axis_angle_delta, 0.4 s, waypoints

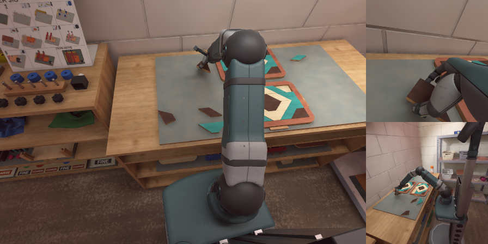R 762 -127 74, 29 32 -90, 73 -68 -1, 33, tips 15 14 124, 15 80 125, 6 45 63. Base. Head -13 57. Camera 7 158 712, 53 -12 -84, -22 -98 0

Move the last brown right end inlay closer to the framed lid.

position: 0.0 0.0 -2.0; rotation: 0.31 0.78 -0.54 0.2; gripper: 1.8; thumb: 0.1 0.8 -0.1; index: 0.1 -1.1 -0.1; middle: 0.0 0.0 0.0
base: 0.0 0.0 0.0
